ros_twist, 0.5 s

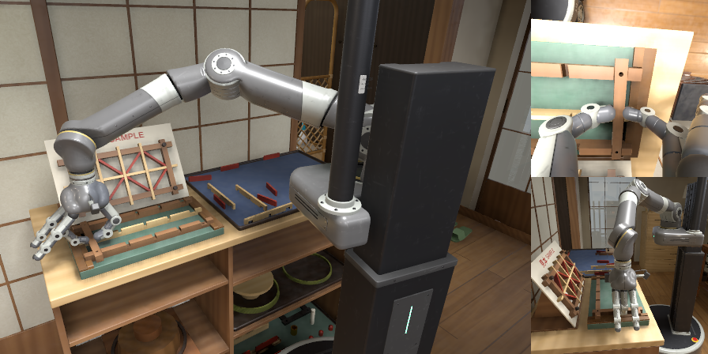R 321 666 847, -1 3 -100, -21 98 4, 10, tips 0 -18 159, 30 126 156, 0 15 161, -30 126 155. Base. Camera -650 575 1432, 84 -36 -41, -38 -93 3

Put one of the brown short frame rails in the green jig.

twist: {linear: {x: 0.000, y: 0.000, z: 0.002}, angular: {x: 0.00, y: 0.00, z: 0.00}}
gripper: {position: 0.022}
thumb: {thumb_x: 0.000, thumb_y: -0.043, thumb_z: 0.018}
index: {index_x: 0.000, index_y: 0.000, index_z: 0.000}
middle: {middle_x: 0.000, middle_y: 0.059, middle_z: 0.028}
ring: {ring_x: 0.000, ring_y: 0.000, ring_z: 0.000}
cmd_vel: {linear: {x: 0.000, y: 0.000}, angular: {z: 0.000}}
